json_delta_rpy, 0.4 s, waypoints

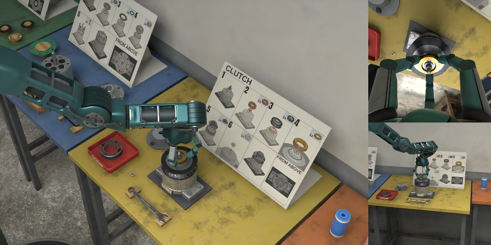R 571 43 962, 1 0 -100, 50 -87 1, 45, tips 0 -32 151, 26 15 152, -26 15 151. Camera 442 -976 2177, 10 69 -72, 99 -14 0

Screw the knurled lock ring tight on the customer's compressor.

{"arm": {"position": {"x": -0.9, "y": 0.3, "z": 1.6}, "rotation": {"roll": 0.0, "pitch": 0.7, "yaw": 13.5}, "grip": 0.28, "thumb": {"thumb_x": 0.0, "thumb_y": 2.4, "thumb_z": 0.1}, "index": {"index_x": -0.7, "index_y": -0.5, "index_z": -0.3}, "middle": {"middle_x": 2.0, "middle_y": -0.4, "middle_z": 0.2}}}
